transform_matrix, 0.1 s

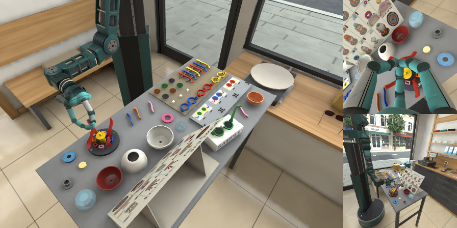R 521 -109 147, 64 37 -67, -28 -70 -66, 2, tips 0 -11 152, 6 3 151, -9 5 152. Base. Camera 1014 160 759, -65 5 -75, 7 100 1
matrix: 0.711 -0.284 0.644 0.521 -0.614 -0.697 0.371 -0.109 0.344 -0.659 -0.669 0.147; gripper: 0.002; thumb: 0.000 -0.011 0.152; index: 0.006 0.003 0.151; middle: -0.009 0.005 0.152
base: 0.000 0.000 0.000

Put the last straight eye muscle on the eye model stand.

matrix: 0.603 -0.538 0.589 0.526 -0.793 -0.482 0.371 -0.119 0.084 -0.691 -0.718 0.150; gripper: 0.000; thumb: 0.000 -0.008 0.151; index: 0.004 0.003 0.150; middle: -0.006 0.003 0.150
